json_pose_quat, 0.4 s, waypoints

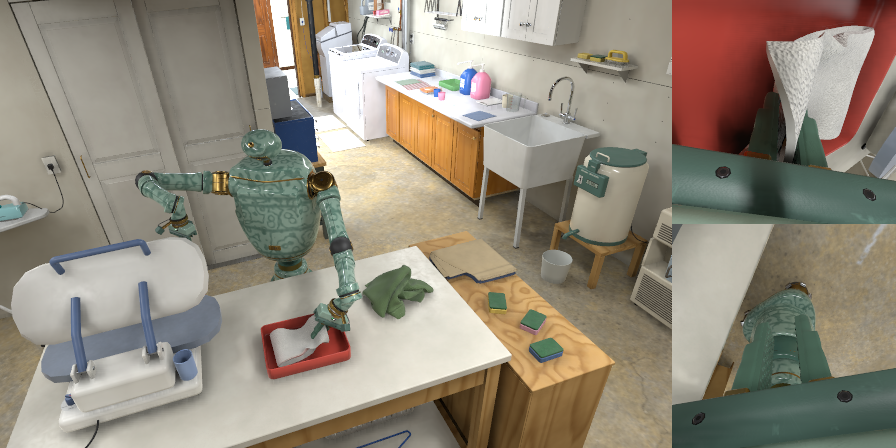R 399 -265 225, -1 0 -100, -35 -94 1, 20. L 637 320 56, 23 -58 -78, 29 -73 62, 10. Base. Camera 1679 706 1162, -83 -22 -51, -21 97 -8
{"right": {"position": [0.399, -0.265, 0.225], "rotation": [0.002, 0.984, -0.177, -0.004], "gripper": 0.020}, "left": {"position": [0.637, 0.320, 0.056], "rotation": [0.323, 0.927, 0.178, 0.063], "gripper": 0.010}, "base": [0.000, 0.000, 0.000]}

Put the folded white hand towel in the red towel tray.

{"right": {"position": [0.398, -0.265, 0.225]}, "left": {"position": [0.636, 0.323, 0.051], "rotation": [0.305, 0.934, 0.179, 0.059], "gripper": 0.000}}
